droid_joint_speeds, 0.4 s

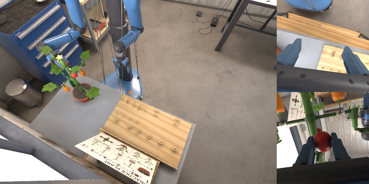R joints 20 -2 104 81 -98 -79, 456 -119 339, 23 96 -17, -97 24 0, 38. L joints 0 -24 136 0 -112 0, 274 216 225, 0 0 -100, 0 100 0, 94. Torso joints 825. Base. Camera 900 612 1158, -45 -20 -87, -37 93 -2

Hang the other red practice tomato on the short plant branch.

[-0.03, 0.27, -0.27, 0.01, 0.02, 0.00, 1.00, 0.00, -0.01, 0.01, 0.00, 0.00, 0.00, 0.00, 0.000, 0.000, 0.000, 0.000]
